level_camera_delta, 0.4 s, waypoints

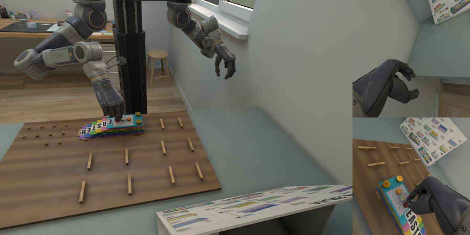R -184 431 530, 0 100 0, 68 0 -74, 0, tips 14 42 123, 18 52 126, 7 43 67, -10 41 59, -21 40 54. L 258 367 826, 8 99 -8, -74 11 67, 30, tips 15 -24 125, 24 -69 125, 6 -69 126, -10 -40 66, -21 -39 60. Base. Camera 1311, 5 62 79, 100 -8 0

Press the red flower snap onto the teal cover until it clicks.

R498446499500501500513t500484501i499515501m500500507r500500504l500499506 L500500499500500500499t500500500i500500500m500500500r500500500l500500500 B500500500
